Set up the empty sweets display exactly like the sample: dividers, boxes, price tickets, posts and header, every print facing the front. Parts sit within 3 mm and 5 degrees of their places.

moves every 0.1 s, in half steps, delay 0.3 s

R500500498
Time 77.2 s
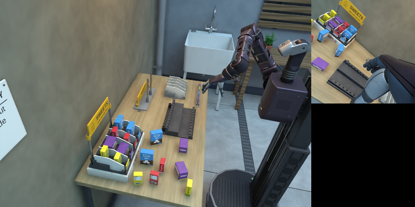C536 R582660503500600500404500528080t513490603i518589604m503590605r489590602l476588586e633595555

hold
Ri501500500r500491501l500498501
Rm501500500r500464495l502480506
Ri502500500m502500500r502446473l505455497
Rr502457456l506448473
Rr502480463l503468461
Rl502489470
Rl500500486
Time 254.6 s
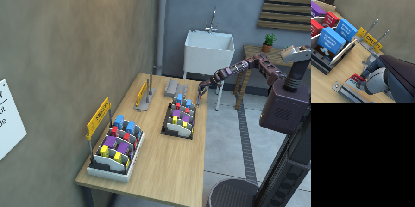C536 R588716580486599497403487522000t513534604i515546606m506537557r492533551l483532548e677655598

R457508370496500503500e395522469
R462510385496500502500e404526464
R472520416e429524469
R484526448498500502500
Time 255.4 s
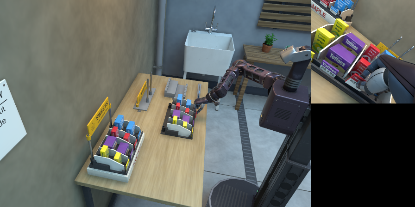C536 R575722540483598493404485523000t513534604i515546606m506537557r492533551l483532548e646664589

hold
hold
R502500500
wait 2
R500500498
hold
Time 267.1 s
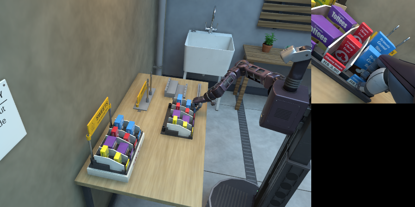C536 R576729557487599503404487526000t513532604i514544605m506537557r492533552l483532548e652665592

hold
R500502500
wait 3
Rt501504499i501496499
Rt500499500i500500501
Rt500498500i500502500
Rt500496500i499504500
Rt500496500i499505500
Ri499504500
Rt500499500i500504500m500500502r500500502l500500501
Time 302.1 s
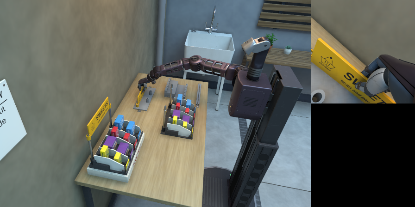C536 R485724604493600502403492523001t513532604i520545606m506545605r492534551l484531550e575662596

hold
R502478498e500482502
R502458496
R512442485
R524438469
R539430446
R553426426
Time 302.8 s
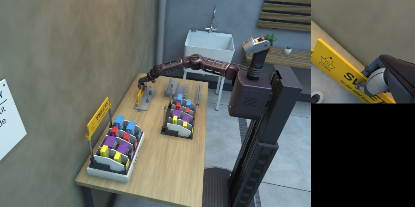C536 R485719604493600502403492523001t513532604i520545606m506545605r492534551l484531550e576656598

R565428411e538426523
R570428406500500498500e535432514
R570428404e530436506
R570430404
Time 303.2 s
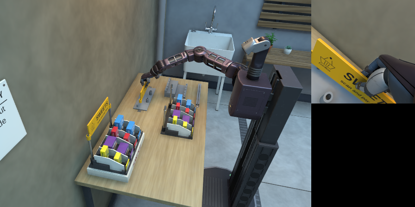C536 R493705593492600502403492523001t513532604i520545606m506545605r492534551l484531550e583642603

R570430404
R570428402
R568428401e509444477
R568432401e508440471
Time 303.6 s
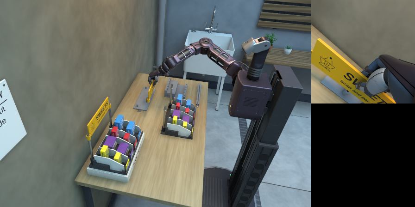C536 R507691574492600502403492523001t513532604i520545606m506545605r492534551l484531550e588631604

R566438407e506444466
R560448417e502452466
R548468435e499466472
R532488453
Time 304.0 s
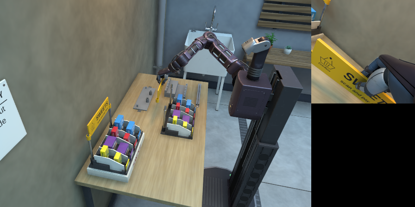C536 R520677555492600502403492523001t513532604i520545606m506545605r492534551l484531550e590619598

R515500474
R505500489
hold
R502498498500500498500
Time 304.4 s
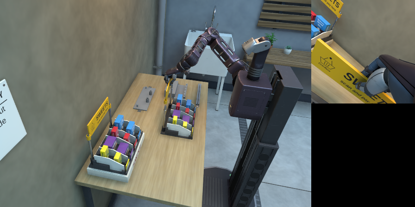C536 R529672543492600502403492523001t513532604i520545606m506545605r492534551l484531550e589614594

hold
hold
hold
hold
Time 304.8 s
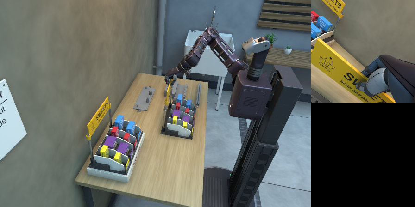C536 R529672543493600502403493523001t513532604i520545606m506545605r492534551l484531550e589614594

R498506498498500502500
R498512498498502504500
R498516500
R500516498
R500518496
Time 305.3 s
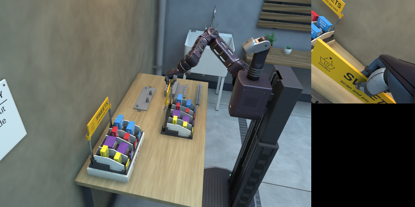C536 R529673543493600501403492523001t513532604i520545606m506545605r492534551l484531550e589615594

R502520496
R502524498
R502524498
R500524498
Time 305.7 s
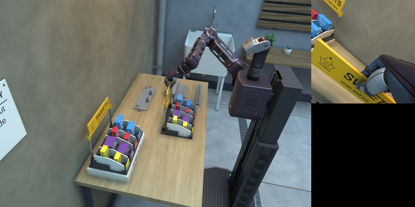C536 R528677543492600501403492524001t513532604i520545606m506545605r492534551l484531550e587617594

R500520496
R500512496
hold
R502500498
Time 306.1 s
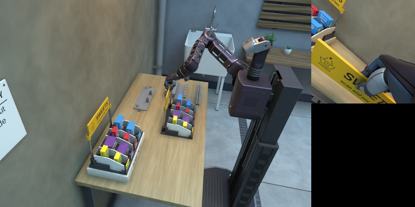C536 R528682543492600501403492524001t513532604i520545606m506545605r492534551l484531550e586620594

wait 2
Rt501511496i499495499m499495498l500499501
Rt499500500i500501500m500499500l500501500
Rt500498500i500502500m500502500l500501500
Rt500497500i500505501m500504500
Rt500491500i499514500m500511500r500500501
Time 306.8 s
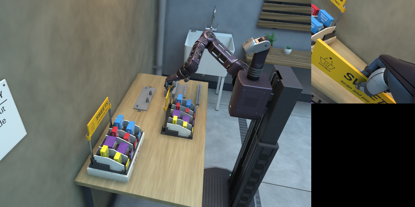C536 R528682543492600501403492524001t512531604i520545606m505545605r492534551l484530550e585620595

Rt501477499i499530497m500520500r500500502l500501500
Rt500482500i500523498m500518500l499501500
Rt500490500i501512499
Rt500499500i501500500r499500502
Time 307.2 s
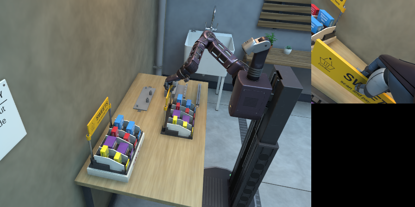C536 R528683543492600501403492524015t512524605i519552607m505552605r492534551l483531550e585620595

Rl500501500
R500498498
R500496498r500500502
R500484498
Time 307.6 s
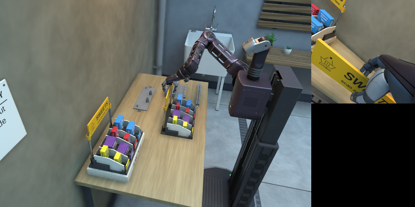C536 R528683543492600501403492524045t513510605i520569605m505568605r492534553l482532550e585620595

R502466496e515478496
R506446497e523468497
R515432494e531460496
R535432490e543446491
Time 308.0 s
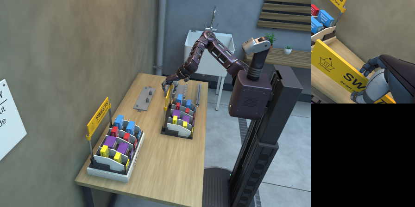C536 R528681543492600501403492524045t513511604i520568605m505568605r491534555l482533550e587618594

R566450484e550442490
R579470479e552444488
R571484482e544458489
R546494487e527476493
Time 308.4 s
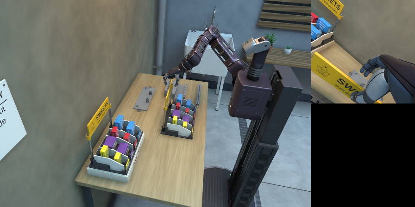C536 R533668542492600501403492524044t513511604i520568605m505568605r492534555l482533550e595608593

R521498494
hold
hold
hold
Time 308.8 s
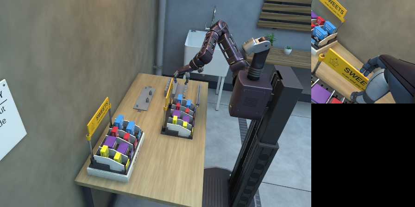C536 R545665539491600501403491524044t513511604i520568605m505568605r492534555l482533550e601602591

hold
hold
R500500496
hold
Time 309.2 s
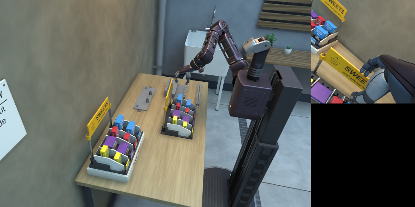C536 R545665539492600501403492524044t513511604i520568605m505568605r492534555l482533550e601602591

hold
hold
hold
hold
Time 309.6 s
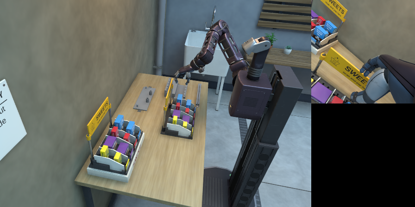C536 R545665539492600501403492524044t513511604i520568605m505568605r492534555l482533550e601602591

hold
hold
hold
hold
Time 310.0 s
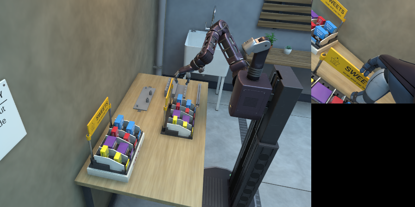C536 R545665539492600501403492524044t513511604i520568605m505568605r492534555l482533550e601602591

done
